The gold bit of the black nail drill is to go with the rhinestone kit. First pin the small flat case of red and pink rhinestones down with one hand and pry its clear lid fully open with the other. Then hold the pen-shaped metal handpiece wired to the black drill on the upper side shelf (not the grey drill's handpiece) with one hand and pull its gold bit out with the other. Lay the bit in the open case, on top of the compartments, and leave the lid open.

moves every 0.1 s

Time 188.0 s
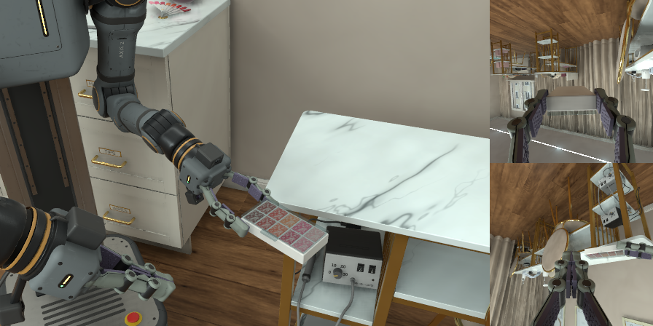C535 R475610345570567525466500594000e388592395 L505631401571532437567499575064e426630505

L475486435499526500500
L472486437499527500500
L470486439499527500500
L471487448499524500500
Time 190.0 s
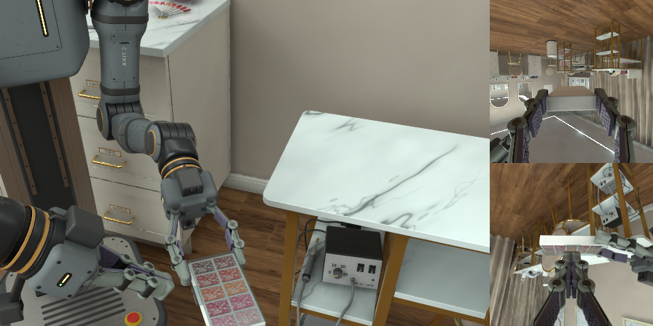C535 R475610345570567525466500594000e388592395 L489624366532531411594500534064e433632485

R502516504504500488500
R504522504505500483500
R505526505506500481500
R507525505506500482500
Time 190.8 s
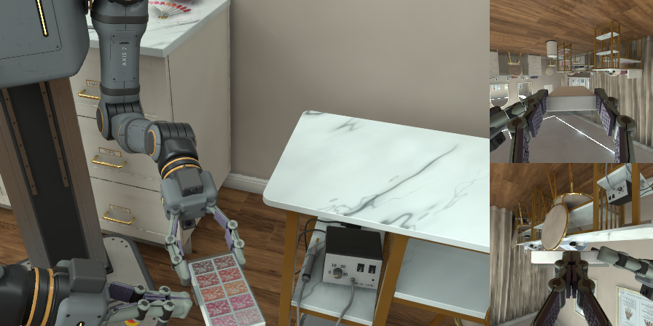C535 R479622348585542530466500594000e384600397 L489624366532531411594500534064e433632485

R504496503
R502493502500500500500
R502488502
R502485503
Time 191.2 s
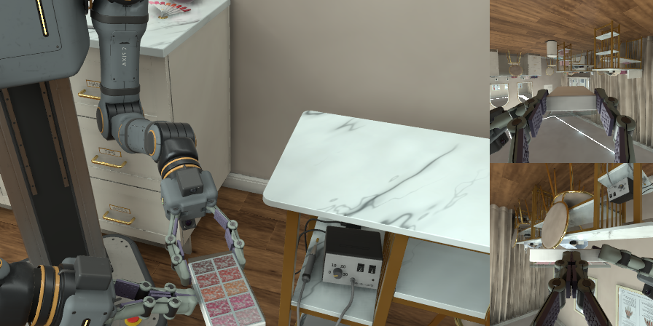C535 R481621348586542530467500594000e385600397 L489624366532531411594500534064e433632485

R506480504
R510477505
R516474507
R521475509
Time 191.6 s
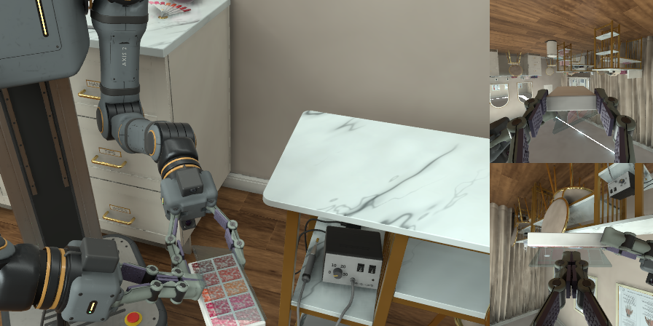C535 R483615349586542530466501594000e387598397 L489624366532531411594500534064e433632485

R526477512
R530481513
R531487514
R529492513
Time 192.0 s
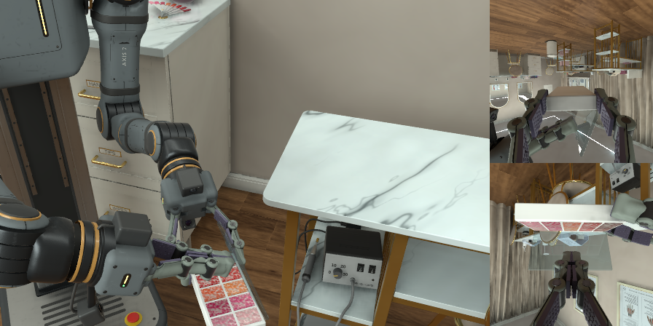C535 R493608352586542531466500594000e392591397 L489624366532531411594500534064e433632485

R525497511
R520500509
R514501507
R509501505
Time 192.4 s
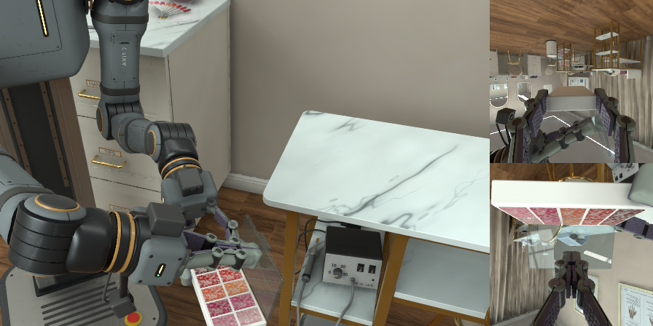C535 R501608355585542530466500594000e395584397 L489624366532531411594500534064e433632485

R504500504 L498498501500501499500
hold
hold
R499499502
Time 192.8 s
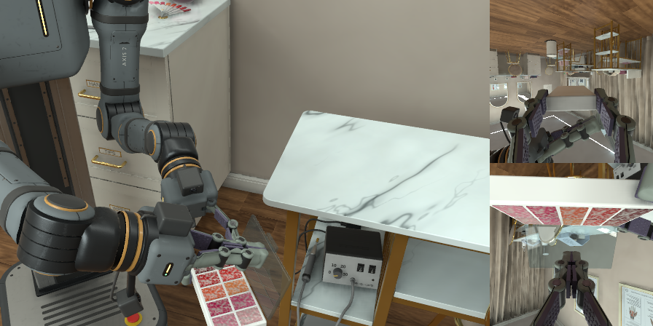C535 R502608356586542530466500594000e396583397 L489624366532531411594500534064e433632485

L499499500
R499499502
hold
hold
R494499500
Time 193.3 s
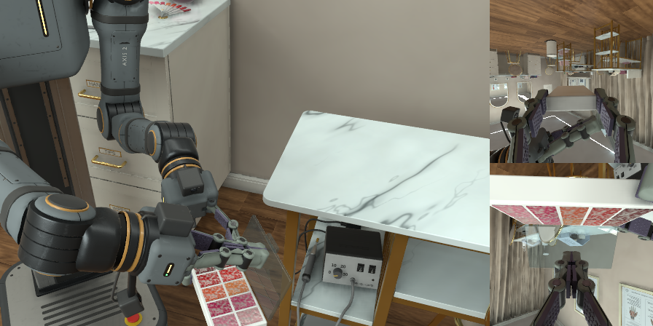C535 R502608355586542530467501594000e396582396 L489624366532531411594500534064e433632485

R488499498 L498499501
R478500495501500500500 L500499504500499499500
R470502493504501501500 L503500510500496499500
R467508495512504504500 L509502523500491499500
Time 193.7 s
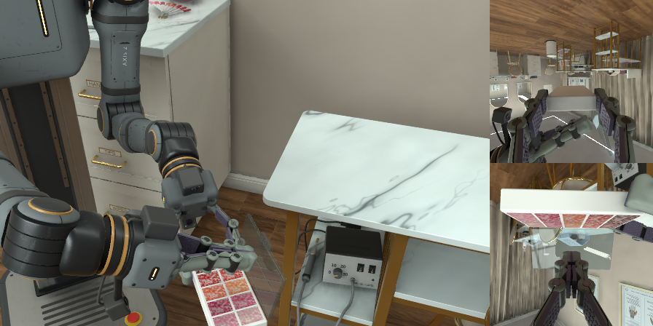C535 R498609354586542530467499594000e394588397 L490624367533531411594500535064e433632486

R469515499520507507500 L515505536500485500500
R474523505530510511500 L521508549500479500500
R478528510538512514500 L524510557500475500500
R480531513543513516500 L524511562500474499500
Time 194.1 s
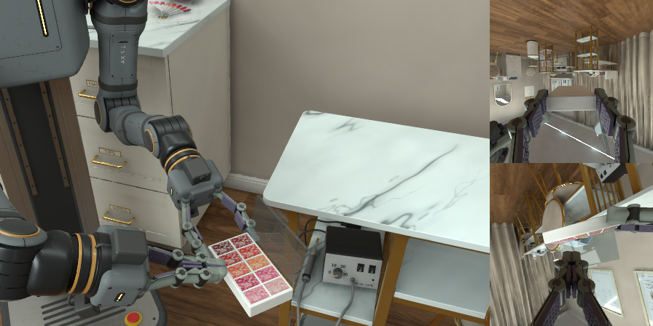C535 R489615354585541534478470593000e390596399 L496627380549532419586500552064e429631495

R481532514544513517500 L522511565500474499500
R481532515544513518500 L519510567500474499500
R481531516544513519500 L517510569500474499500
R480530516544513520500 L514511569500475499500
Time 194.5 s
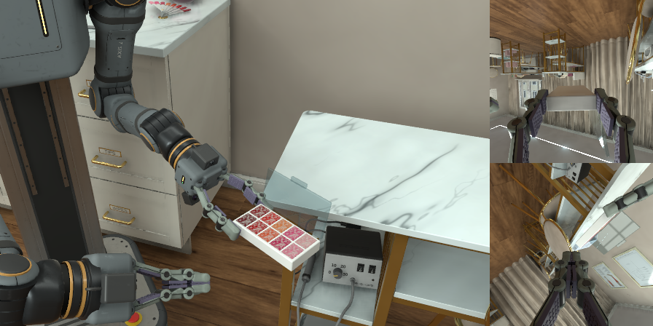C535 R484624358583538540497431573000e386601400 L502630398567532433571500570064e423629507

R480529517544513521500 L511511570500475499500
R480529517544513521500 L508512570500476499500
R479529518544513521500 L506512570500476499500
R479528518543512522500 L503514570500477499500
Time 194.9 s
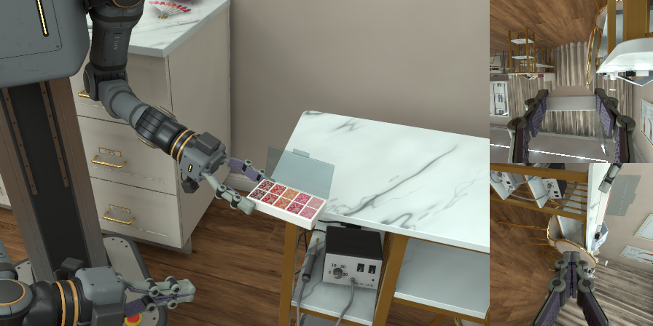C535 R478634364582535546523407530000e383606403 L506634420582532452551500586064e418623519

R479527518543511522500 L501515569500477499500
R479526519543511523500 L499518563500479499500
R478526519543511523500 L498520554501482499500
R478525519543510524500 L498520539501487499500
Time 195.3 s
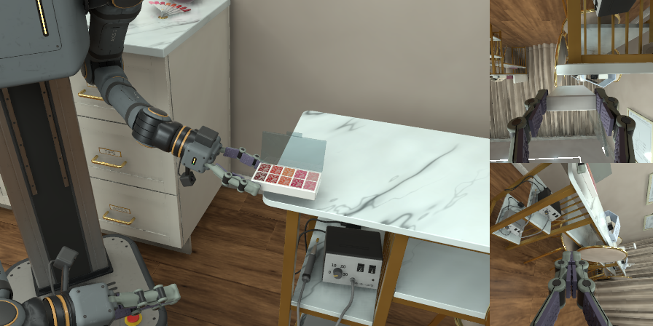C535 R471644370580530552548416475000e379611406 L507641443591531474527500596064e414617528

R477524520543510524500 L498518525
R477524521543509525500 L499513513500496500500
R478522520542509525500 L499508507
R479521519539507524500 L499504503
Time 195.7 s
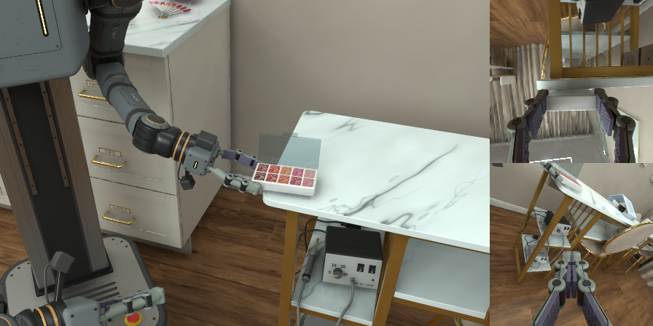C535 R464652376579524557561453436000e375616409 L507646449593531480521499598064e415616530

R480518518535506522500 L499501502500499500524
R484513514527505516500 L499500501
R489508510518503511500
R494504505510501506500
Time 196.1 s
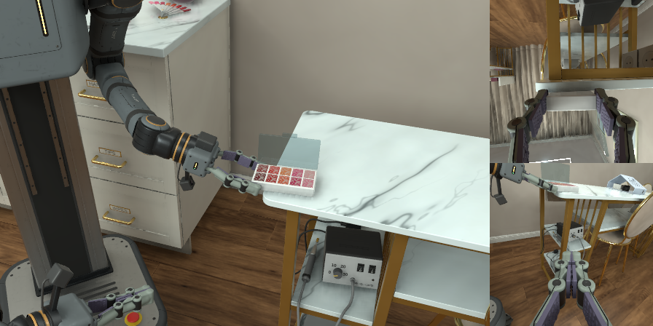C535 R459657381578520559562489422000e372619412 L507646449593531481520499598064e415616530

hold
R499500501
hold
hold
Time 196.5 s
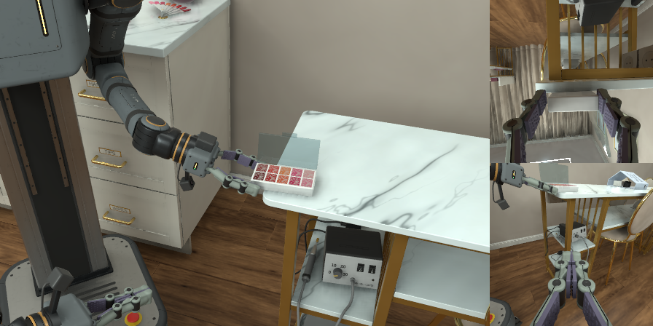C535 R458658382577519560562494422000e372619411 L507646449593531481520499598070e415616530

hold
hold
hold
L499500500
L499501500
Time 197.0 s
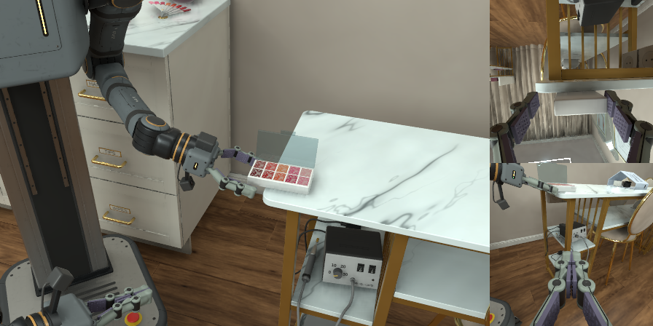C535 R459658382577520560562494422000e373619411 L507646449593531481520499598088e415616530

L499503501
L500505501
L500505503
L500505504
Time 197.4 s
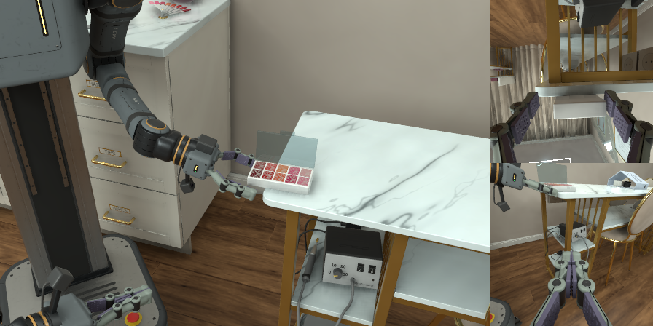C535 R459658382577520560562494422000e373619411 L507648449593531481520499598088e415616530

L500503505
L500502504
hold
hold
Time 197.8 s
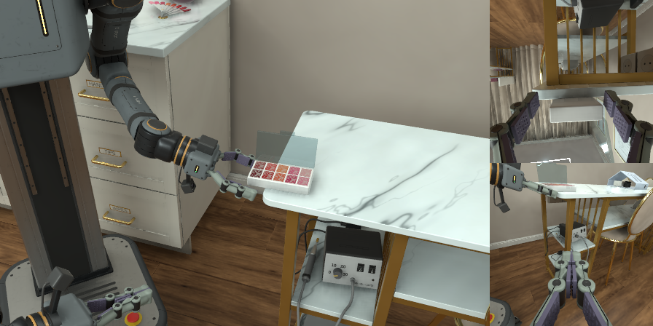C535 R459658382577520560562494422000e373619411 L507649450593531481520499598088e417616532

hold
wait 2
R497503502504502503520 L496499502500501500500
R495508504509503507500 L492499504500503500500
R490516508518506514500 L485499506500506501500
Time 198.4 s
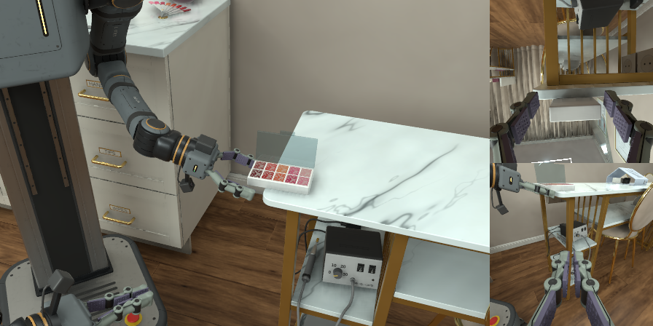C535 R458660382578519560561501421011e372619412 L506649451593531480522499598088e416615532

R486523511526508520500 L480498508500509501500
R482529514533510525500 L478497509500510502500
R480533516536511527500 L478495510501510504460
R479534517538511529500 L484491509501507506460
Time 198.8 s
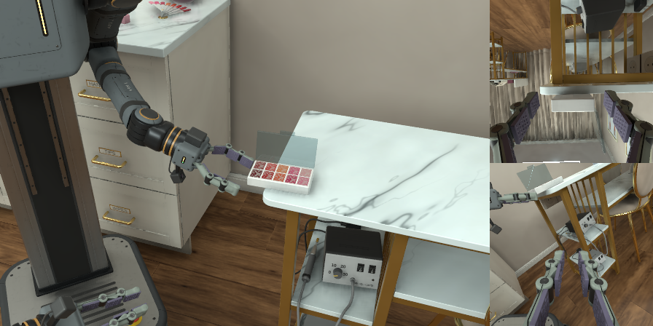C535 R453669387579519558546544423020e369622414 L500648454589535471532499595086e410608538

R479534518539511529500 L489487507502505508460
R478533518539511529500 L494487505502503508460
R478533519539511529500 L497489503502502507463
R477533520539511530500 L498493502502501505500
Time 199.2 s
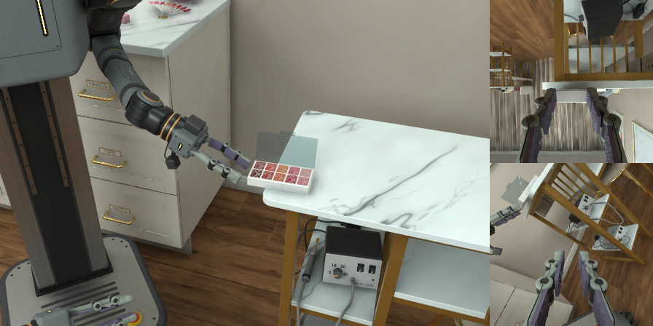C535 R446680392580518557518584448020e365624417 L498645455585542468535500594036e412603543

R476532521539511530500 L500496501501499502500
R475532522539512529500 L503498499501498501500
R475531522538512528500 L506499498500497500500
R477527520534510526500 L509499496500496501500
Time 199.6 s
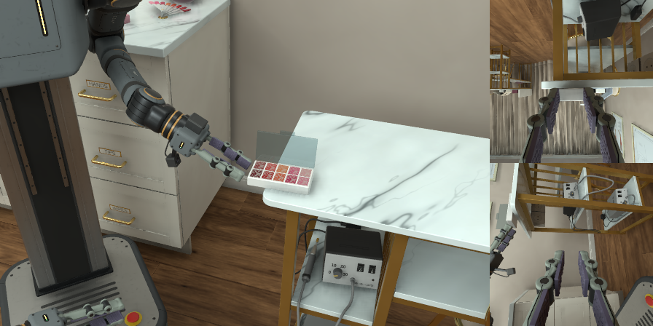C535 R438690399582519555484598489020e361627421 L499644455585544470533500594034e414604544

R481522518529508522500 L512499495501495502500
R487515512520506515500 L516498492501495504500
R492509508512504509500 L520497490502495506500
L524496488502495508500
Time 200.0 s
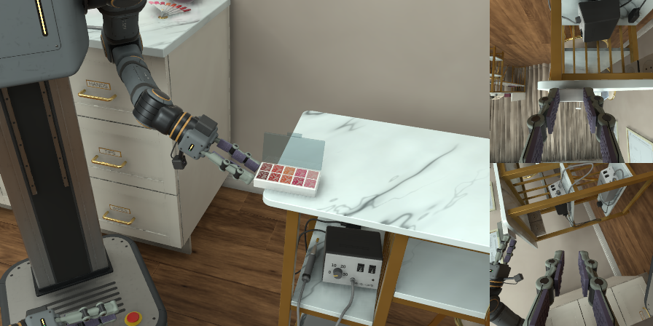C535 R434695403582520554469594513020e358628424 L504644452584548475528500596034e425610542

R498501502 L528496487503494510500
L531497486503493510500
L534497486503492510500
L537497487503492510500
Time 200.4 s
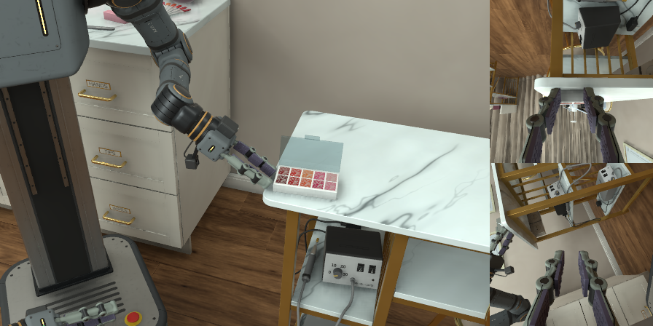C535 R434696403582520553468594514020e358628424 L513643447579558482522501598034e456613539

L543497487502492508500
L545498488502493507500
L542498491501495505500
L542498492
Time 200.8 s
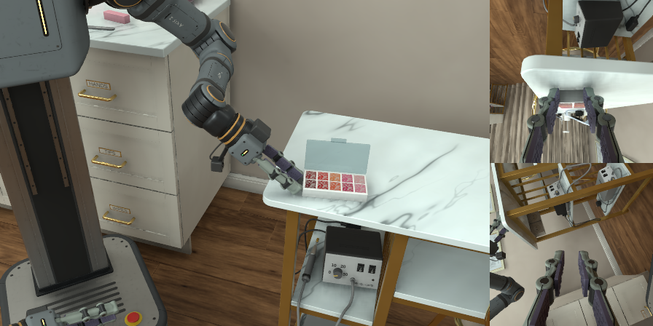C535 R434696403582520553468594514020e358628424 L527643443576565489515500599034e483606531

L542498493
L542498493
L542498493
L542498493
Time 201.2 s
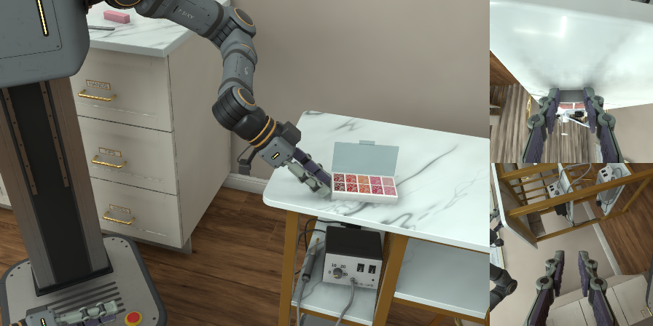C535 R434696403582520553468594514020e358629424 L541643440575565490514500599034e494597527

L541498493
L539498493
L536498493
L530498494
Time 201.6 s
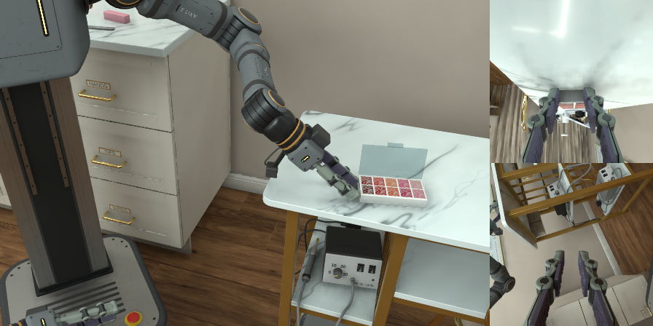C535 R434696403582520553468594514020e358629424 L554643438575565490514500599034e497596524

L524498495
L516498497
L510499498
hold
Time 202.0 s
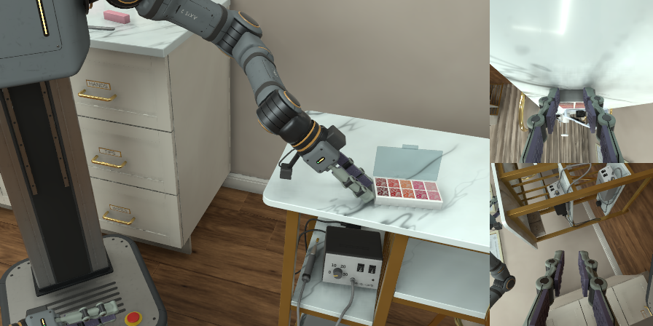C535 R434696403582520553468594514020e358629424 L560643436575565489514500599034e497597521

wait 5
R500499500
hold
hold
R499499500 L499498501
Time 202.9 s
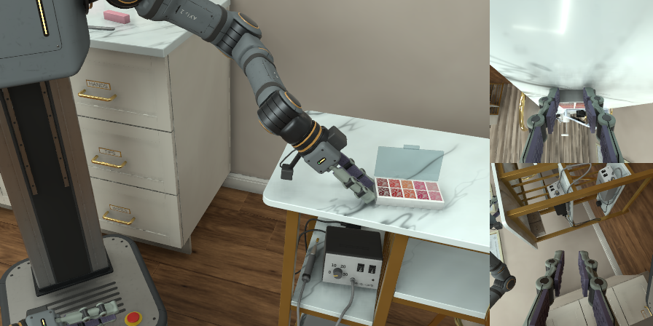C535 R434696403582520554468594514020e358628424 L560643436575565489514500599034e497598521

hold
hold
hold
L498495501500500500482
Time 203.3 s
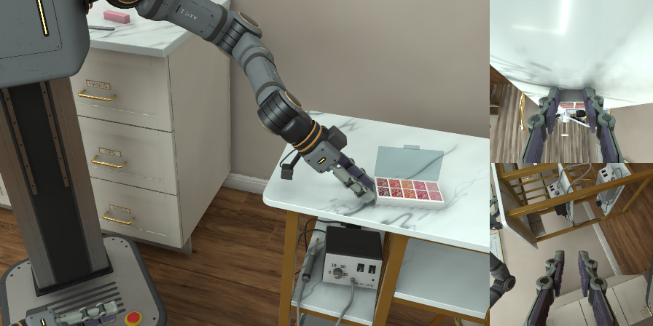C535 R434696403582520554468594514020e358628424 L560643436575565489514500599034e497598521

L497490501
L500481500500500501500
L507475499501500503500
L521474497501499507500
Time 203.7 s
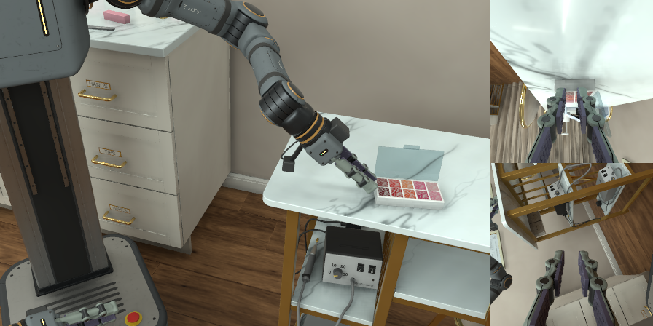C535 R434696403582520554468594514020e358628424 L561638436574566490514500599016e501592521

L535478496501499511500
L547484494501499514500
L553490493501500515500
L554495493501500514500
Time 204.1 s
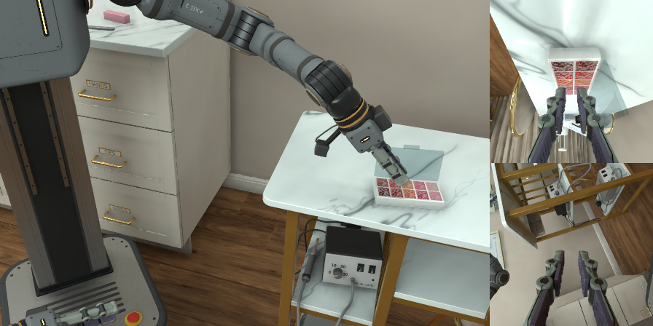C535 R434696403582520553468594513020e358628424 L576633434563577492513500599016e504592514

L553498493501500513500
L549500493501501512500
L544501493501501511500
L537504494501501509500
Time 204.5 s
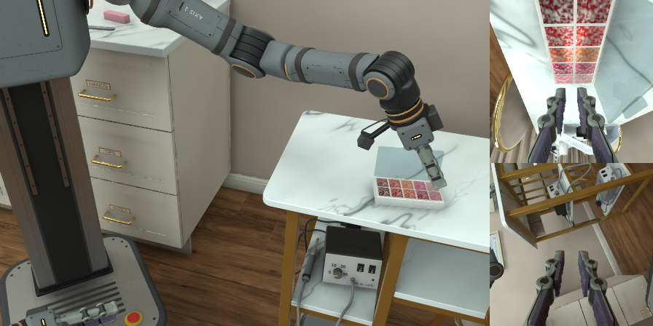C535 R434696403582520553468594514020e358629424 L591633432552585493513500599016e505597494

L529507495501500507500
L518513496501500504500
L509517498
L501518499
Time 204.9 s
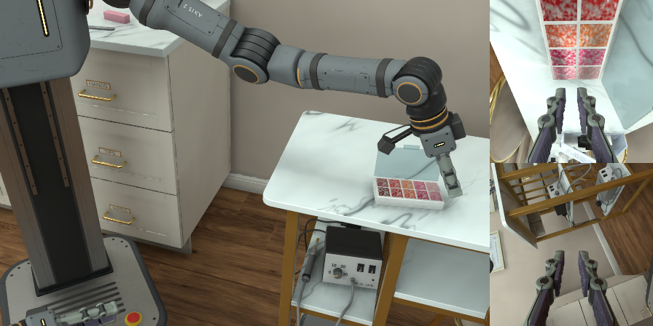C535 R434696403582520553468594514020e358629424 L599638431546589494513500599016e506594481

L497515501
L493509501
L491504501
L491500501500500500500
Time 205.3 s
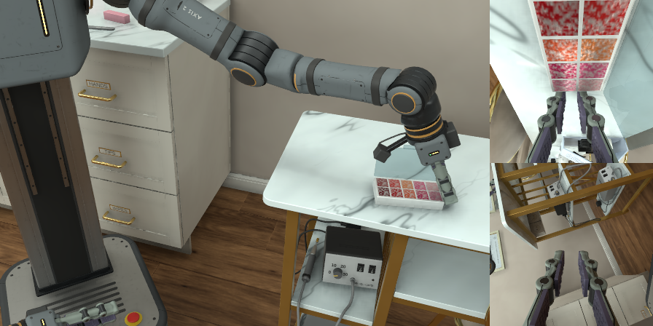C535 R434696403582520553468594514020e358629424 L598641431547588494513500599016e505596482

hold
hold
hold
L498499501
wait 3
L499493501
